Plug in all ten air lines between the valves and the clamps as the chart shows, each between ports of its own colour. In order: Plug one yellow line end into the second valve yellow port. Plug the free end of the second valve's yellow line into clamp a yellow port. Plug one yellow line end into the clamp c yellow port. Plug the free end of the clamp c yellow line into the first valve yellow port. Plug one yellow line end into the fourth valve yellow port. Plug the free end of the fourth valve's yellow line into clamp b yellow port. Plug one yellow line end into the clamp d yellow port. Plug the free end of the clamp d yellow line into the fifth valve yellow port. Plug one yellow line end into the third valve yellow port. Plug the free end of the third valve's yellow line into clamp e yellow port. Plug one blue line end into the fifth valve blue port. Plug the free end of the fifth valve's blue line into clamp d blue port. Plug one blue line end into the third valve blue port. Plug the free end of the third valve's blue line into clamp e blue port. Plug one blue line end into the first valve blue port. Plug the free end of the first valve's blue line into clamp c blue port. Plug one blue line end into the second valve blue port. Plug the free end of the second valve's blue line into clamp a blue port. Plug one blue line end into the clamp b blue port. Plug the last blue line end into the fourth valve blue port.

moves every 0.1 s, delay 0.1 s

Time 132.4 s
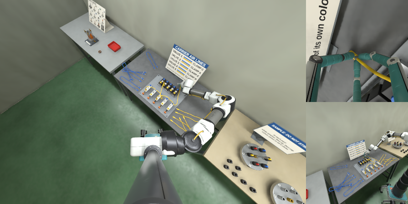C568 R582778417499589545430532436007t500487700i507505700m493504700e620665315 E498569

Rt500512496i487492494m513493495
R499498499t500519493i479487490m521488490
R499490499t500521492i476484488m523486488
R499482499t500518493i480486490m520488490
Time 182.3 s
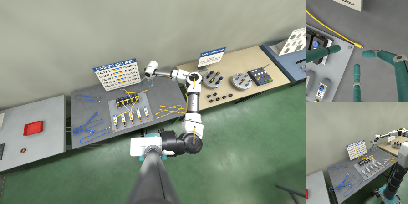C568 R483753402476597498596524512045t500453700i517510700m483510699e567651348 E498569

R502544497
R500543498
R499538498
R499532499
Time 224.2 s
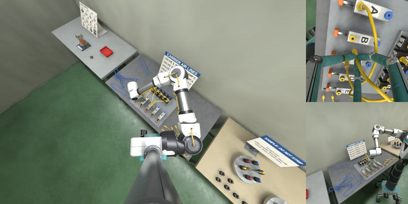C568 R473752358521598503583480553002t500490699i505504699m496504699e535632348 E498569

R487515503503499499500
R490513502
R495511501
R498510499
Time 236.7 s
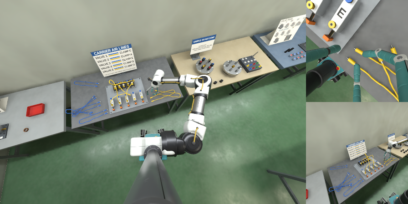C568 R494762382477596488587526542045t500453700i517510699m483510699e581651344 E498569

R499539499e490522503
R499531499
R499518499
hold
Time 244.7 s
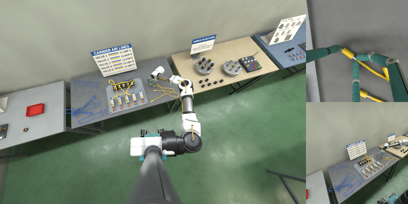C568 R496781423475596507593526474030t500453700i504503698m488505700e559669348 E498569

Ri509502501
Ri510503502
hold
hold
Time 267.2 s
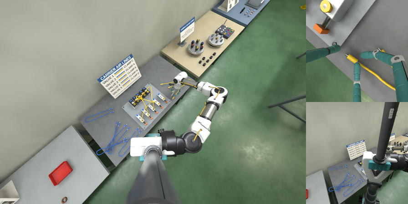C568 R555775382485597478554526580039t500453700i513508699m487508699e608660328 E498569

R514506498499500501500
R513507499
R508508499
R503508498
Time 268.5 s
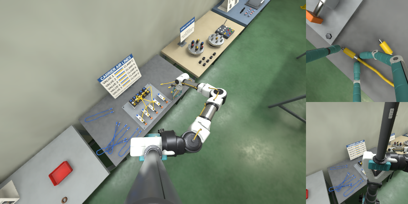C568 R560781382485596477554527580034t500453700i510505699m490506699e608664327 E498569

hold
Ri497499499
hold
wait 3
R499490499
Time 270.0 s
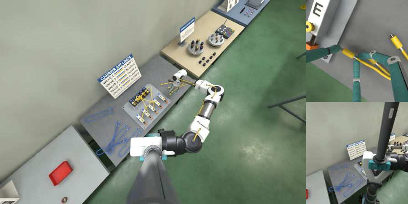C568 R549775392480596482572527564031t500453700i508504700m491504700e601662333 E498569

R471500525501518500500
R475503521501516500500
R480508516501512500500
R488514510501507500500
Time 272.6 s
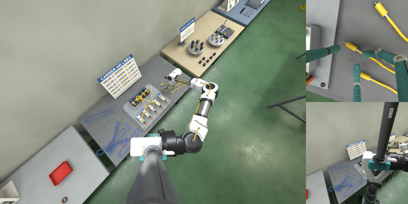C568 R542775399486599493587515547045t500453700i517510700m483510700e597660336 E498569

R508495488505500491500
R505497492503500494500
R503498496
R500498498
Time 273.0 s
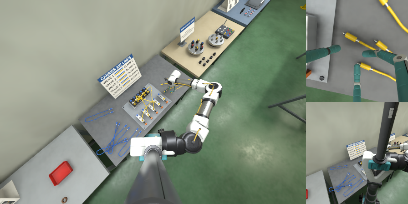C568 R545775397495600497588506548045t500453700i517510700m483510700e599657335 E498569

hold
hold
R499489498
R499480499
R499469499
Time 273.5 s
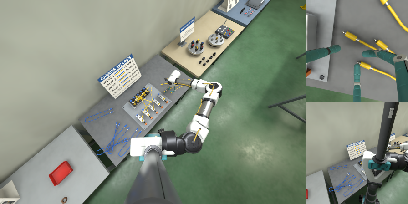C568 R546773397495600497588506548045t500453700i517510700m483510700e600656334 E498569

R499464499e506481497
R499459499
R499455499
R499451498
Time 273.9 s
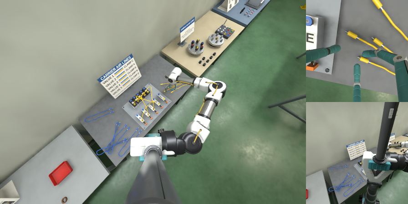C568 R545762397495600498588506548045t500453700i517510700m483510700e602651333 E498569

R499448498e507477493
R499447499e505476494
R499449499e504477494
R499456499e503482495
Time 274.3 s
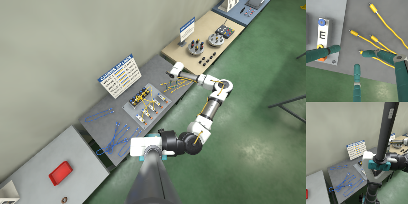C568 R545743397495600498588506548045t500453700i517510700m483510700e605640330 E498569

R499466498e502486496
R499479498
hold
R499496499
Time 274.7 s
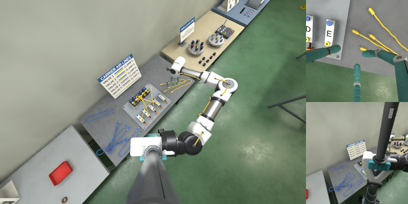C568 R545733397495600498588506548045t500453700i517510700m483510700e605636329 E498569

hold
hold
B500499501
B500493505
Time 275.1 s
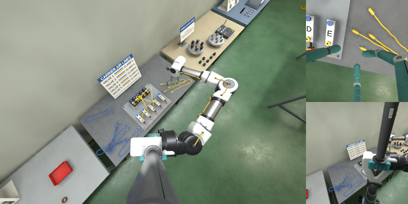C568 R546732397495600497588506548045t500453700i517510700m483510700e605636329 E498569

B500481512
R501500499 B500468521
B500456529
B501448535
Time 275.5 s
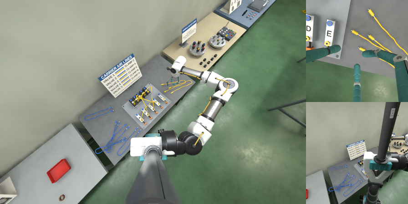C568 R549732397496600497588505548045t500453700i517510700m483510700e611636329 E498569

B501442538
B501441540
B501443539
B501448536
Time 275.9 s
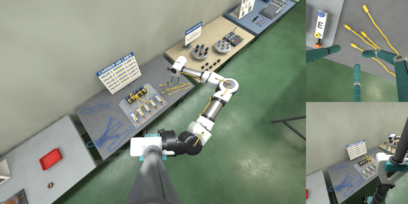C568 R547733397495600497588506548045t500453700i517510700m483510700e608637331 E498569

B501456531
B500466524
B500478516
hold
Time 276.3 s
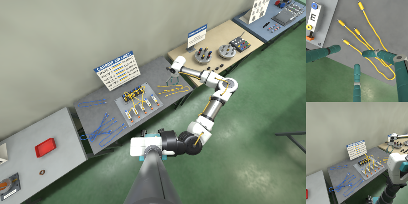C568 R543733396494600497588506548045t500453700i517510700m483510700e601636330 E498569

hold
hold
hold
hold
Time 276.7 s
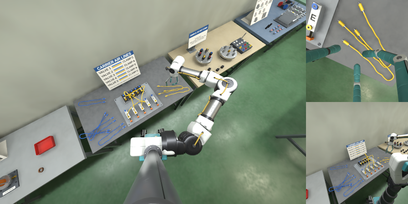C568 R543732397495600497588505548045t500453700i517510700m483510700e603636330 E498569

hold
hold
hold
hold
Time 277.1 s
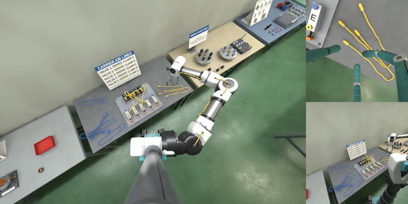C568 R546732397495600497588506548045t500453700i517510700m483510700e605636329 E498569

hold
hold
R496508493500503500500
R493518488500506499500
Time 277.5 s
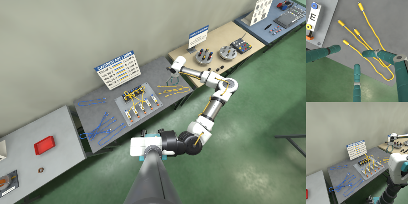C568 R545732397495600497588506548045t500453700i517510700m483510700e605636329 E498569

R490532480500509499500
R487540478501511498500
R487548477501511499500e500520503
R489551480501509499500e497521505
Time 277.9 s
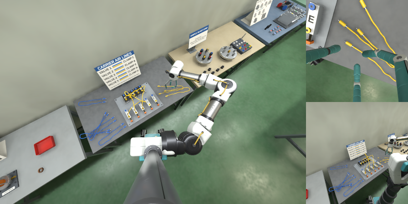C568 R543742392496600498592505540045t500453700i517510700m483510700e605640329 E498569

R492550486501507499500e495522506
R494548491e493523507
R496546495
R498543497
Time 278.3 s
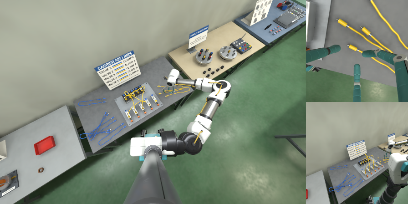C568 R540759387497600499595503531045t500453700i517510700m483510700e603647332 E498569

R500539498
R500533498
R499521499
hold
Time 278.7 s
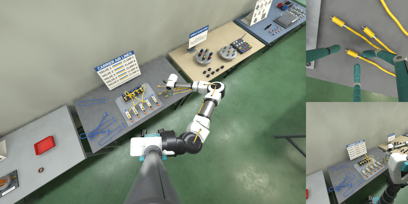C568 R540774386497600499595503531045t500453700i517510700m483510700e601655334 E498569

hold
hold
R502501498
R505503498500499500500
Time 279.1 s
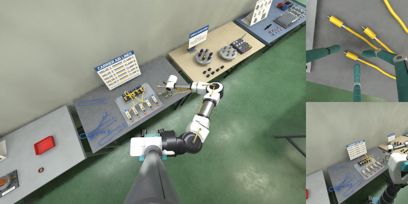C568 R540777386497600499595503531045t500453700i517510700m483510700e601657334 E498569

R508505498500498500500
R509505498500497501500
R508506498
R507506498500498500500e504501497
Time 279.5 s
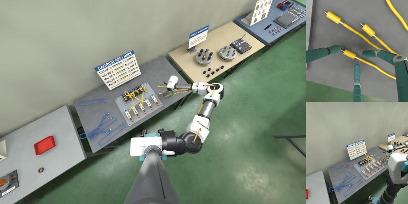C568 R543779386497600499594504533045t500453700i517510700m483510700e603658332 E498569

R504505498e501501499
R500504499e498501501
hold
Rt500500499
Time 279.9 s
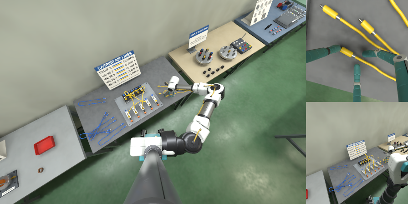C568 R544781386497600499594504534045t500453700i517510700m483510700e602658333 E498569

hold
hold
Rt500501500
Rt500501501
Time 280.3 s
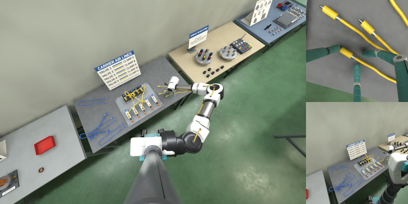C568 R544781386497600499594504534045t500453699i517510700m483510700e602658333 E498569

Ri495497501m505497501
Rt500501501
Rt500501501i494497500m506496500
Ri493496499m507496499
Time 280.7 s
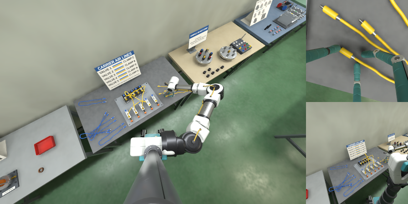C568 R544781386497600499594504534040t500453700i514508700m486508701e602658333 E498569

Rt500502500i493496499m507496499
Rt500502499
Ri498499500m502499500
Rt500502499
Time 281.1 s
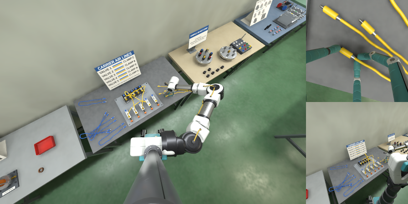C568 R544781386496600499594504534029t500453700i507504700m493504700e602658333 E498569

Rt500502499
hold
hold
R499499499501500499500t500502501
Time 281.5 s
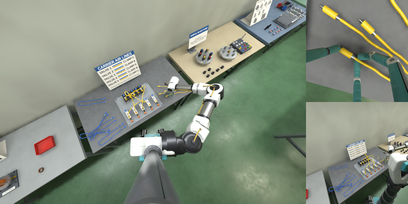C568 R544781386497600499594504534029t500453699i507504700m493504700e602658333 E498569

hold
R499499498501500498500t500501502
R499500499501500498500
R499500499
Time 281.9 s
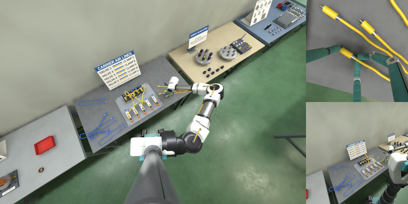C568 R544781386498600500594502534028t500453701i506504700m494504700e602658333 E498569

Rt500501500
Rt500502499
Rt500501498
Rt500500498
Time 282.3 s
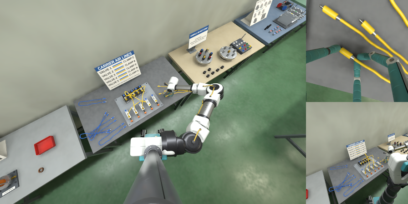C568 R544781386498600500594502534028t500453699i506503700m494504700e602658333 E498569

Rt500499498
R499499499500500500500
R499498499499500502500t500500501
R500498500498500506500t500503503
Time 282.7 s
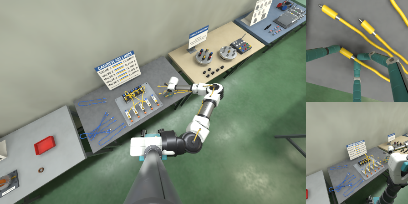C568 R544781386498600499594502534028t500452698i506503700m494504700e602658333 E498569

R501497500497500509500
R502497500495500513500t500503503
R503497500494500516500t500501501
R503498500493500519500t500500499
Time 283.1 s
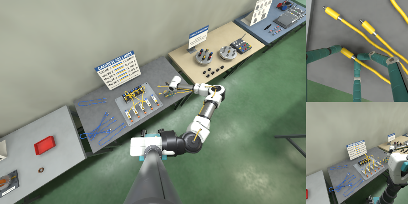C568 R544781386484599494593517534027t500455702i506503700m494504700e606660330 E498569

R503499500493500520500t500497498
R503499501493500520500t500497498
R504500501493500520500t500498498
R504500501493500520500t500500499
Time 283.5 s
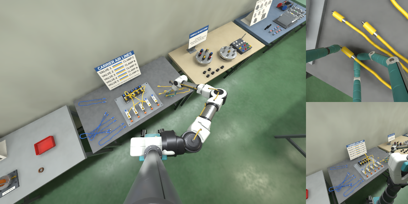C568 R544781386464592487587538532029t500452699i506503700m494504700e609664327 E498569

R504500501493500520500
R504501501493500520500t500501501
R503501500493500520500
R502501500493500519500
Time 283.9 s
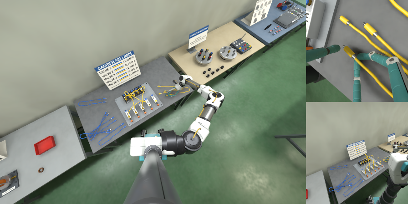C568 R544781386444580479575560527028t500453699i506503700m494504700e608672325 E498569

R502501500494500517500
R502501500495500514500
R501501499497500510500
R500499498498500507500
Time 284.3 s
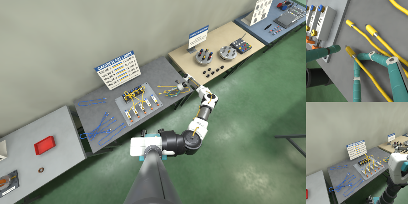C568 R544780386428565474561576522028t500453700i506503700m494504700e601683327 E498569

hold
hold
hold
R499499499
hold
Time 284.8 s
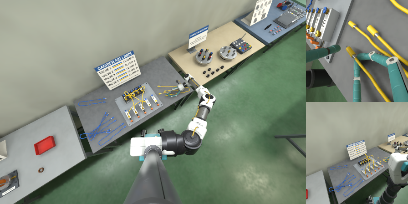C568 R544780386426562473558579521028t500453700i506503700m494504700e600685327 E498569

hold
Rt500510500
Rt500507502
Rt500506502
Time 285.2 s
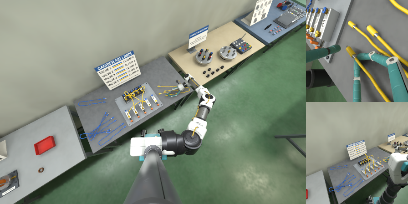C568 R544780386426562473558578521026t500456700i506503700m494504700e600685327 E498569

Rt500507501
Rt500509500
Rt500510500
Rt500509500
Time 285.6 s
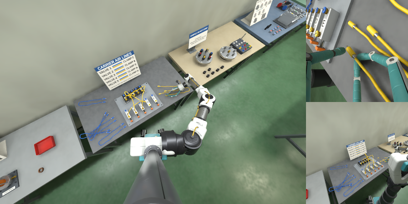C568 R544780386426562473558578521018t500468701i506503700m494504700e600685327 E498569

Rt500509500
Rt500509499
Rt500510499
Rt500510499
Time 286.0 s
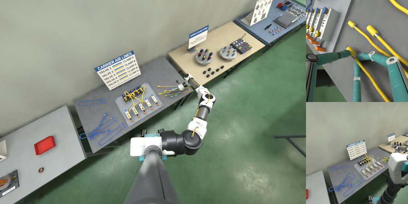C568 R544780386426562473558578521010t500480701i506504700m494504700e600685327 E498569

Rt500510498i499499499m501499499
Rt500511497i498498499m501498499
Rt500511497i497497499m502497498
Rt500506498i492494497m508494497
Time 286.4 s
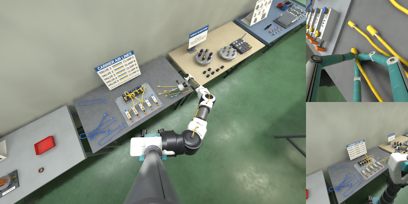C568 R544780386426562473558578521005t500489700i506505700m494505700e600685327 E498569

Rt500512495i484489492m517489492
R499494498t500518492i477485488m524485488
R499486498e505491501
R499478498t500518493
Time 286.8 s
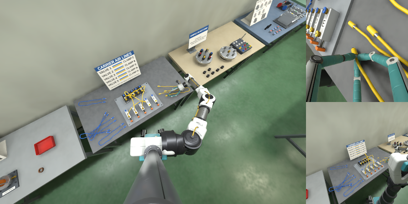C568 R544780386426562473558578521002t500490699i505504699m495504699e601684327 E498569

R499473498
R499477498
R499485498
hold
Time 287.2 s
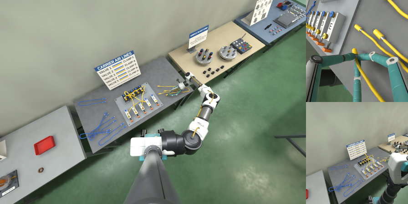C568 R544772386426562474558578521002t500490699i505504699m496504699e605679326 E498569

hold
hold
R495487498501498497500
R491475496502496493500
